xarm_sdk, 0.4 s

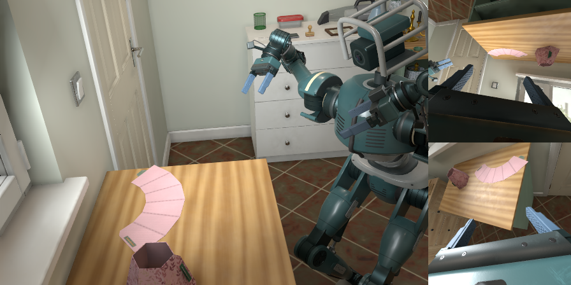R 251 -347 1079, 74 7 -67, -20 -93 -32, 110. L 370 130 1156, 36 -72 -59, 90 44 1, 110. Base. Camera 1217 693 1667, -52 -70 -49, -77 63 -8
right.set_servo_cartesian([251.4, -346.9, 1079.0, -154.9, -42.0, -29.6])
right.set_gripper_position(850)
left.set_servo_cartesian([370.2, 130.2, 1155.5, 179.2, 53.9, 115.7])
left.set_gripper_position(850)
base.move(0.0, 0.0, 0.0)

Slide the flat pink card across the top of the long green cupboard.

right.set_servo_cartesian([258.6, -352.0, 1074.8, -152.7, -41.9, -30.0])
right.set_gripper_position(827)
left.set_servo_cartesian([371.0, 129.3, 1146.9, 181.5, 54.2, 118.0])
left.set_gripper_position(780)
